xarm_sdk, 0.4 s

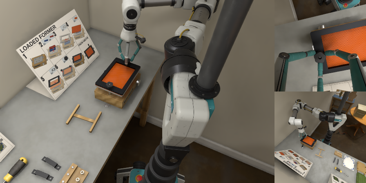R 233 -465 133, 0 1 -100, 89 46 0, 31, tips 0 -22 199, 17 11 200, -20 11 199. Base. Camera 186 442 930, -2 -66 -75, -99 -7 9
arm.set_servo_cartesian([233.3, -464.9, 133.3, 179.9, -0.3, 117.6])
arm.set_gripper_position(150)
arm.move_thumb(0.0, -22.3, 199.0)
arm.move_index(17.4, 10.9, 199.6)
arm.move_middle(-19.6, 11.4, 199.4)
base.move(0.0, 0.0, 0.0)

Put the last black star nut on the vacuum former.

arm.set_servo_cartesian([233.3, -467.1, 133.3, 179.8, -0.4, 172.9])
arm.set_gripper_position(179)
arm.move_thumb(0.0, -24.8, 199.0)
arm.move_index(20.2, 11.5, 199.7)
arm.move_middle(-21.5, 13.0, 199.5)
base.move(-0.1, 0.0, 0.0)
